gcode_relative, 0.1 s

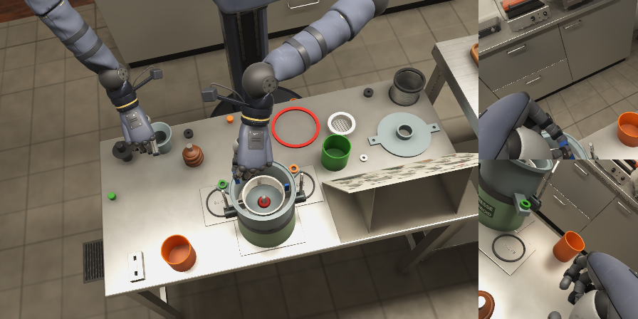R 358 -411 187, 0 6 -100, 100 3 0, 17, tips 17 24 107, 17 70 108, 6 44 74, -10 40 66, -22 39 59. L 596 -235 332, -7 -34 -94, -98 18 1, 0, tips 16 -36 124, 16 -52 126, 6 -45 63, -10 -43 56, -22 -42 51. Base. Camera 1023 -286 1178, -47 7 -88, 32 94 -9

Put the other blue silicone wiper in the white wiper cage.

T1 G91 G1 X-1.6 Y-2.7 Z-4.9 A-0.7 B0.1 C-0.4 S17.5
T2 G91 G1 X1.1 Y-1.1 Z-12.8 A0.2 B-0.1 C0.9 S0.0
